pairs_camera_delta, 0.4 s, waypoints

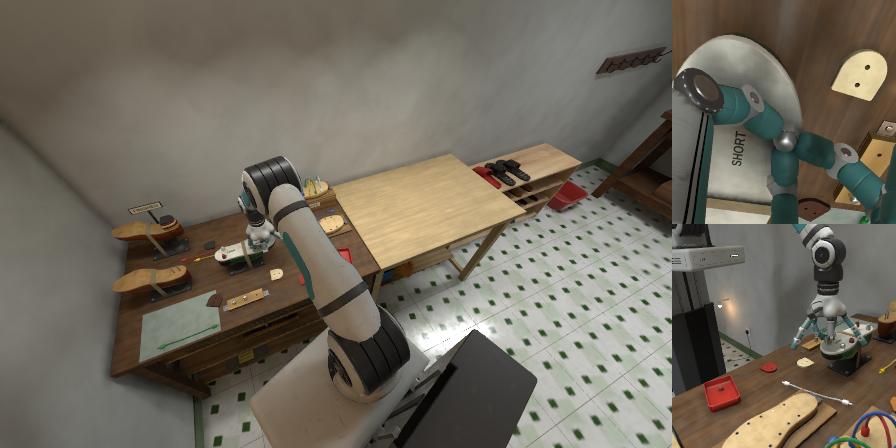R -302 91 1071, -1 67 75, -31 71 -64, 12, tips 0 -15 132, 101 -33 139, 9 12 132, -7 11 132, -102 -33 138. Base. Camera 978, 0 -66 -75

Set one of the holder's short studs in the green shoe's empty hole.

position x=+0 y=+1 z=+1 rotation rx=+0.1 ry=+0.2 rz=-0.2 grip=+10 thumb thumb_x=+0 thumb_y=-5 thumb_z=+0 index index_x=+0 index_y=-1 index_z=-1 middle middle_x=+3 middle_y=+4 middle_z=+0 ring ring_x=-4 ring_y=+5 ring_z=+0 little little_x=+1 little_y=+0 little_z=+1 | base forward=+0 left=+0 turn_left=+0.0
